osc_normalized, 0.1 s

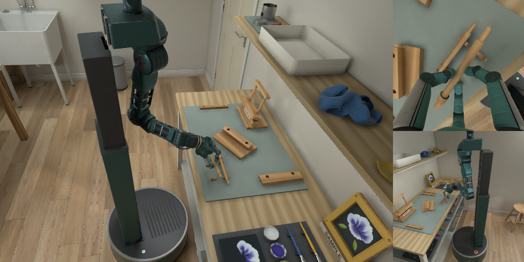R 320 -171 82, 43 -12 -90, -90 7 -44, 24, tips 0 -15 153, 20 11 153, -20 11 152. Base. Camera -144 -913 1035, 33 68 -66, 92 -39 6

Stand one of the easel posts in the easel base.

[0.042, 0.012, 0.023, -0.067, -0.025, 0.074, 0.87, 0.000, 0.000, 0.000, 0.000, 0.000, 0.000, 0.000, 0.000, 0.000, 0.000, 0.000, 0.000]
